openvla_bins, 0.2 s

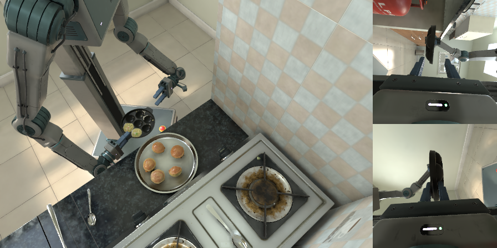R -287 56 1186, 58 -72 37, 4 48 87, 18. L -158 -128 1278, -53 74 -42, -3 -51 -86, 52. Camera 1728, -4 -48 -87

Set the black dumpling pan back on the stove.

132 122 117 129 131 131 0 129 128 128 128 128 128 120
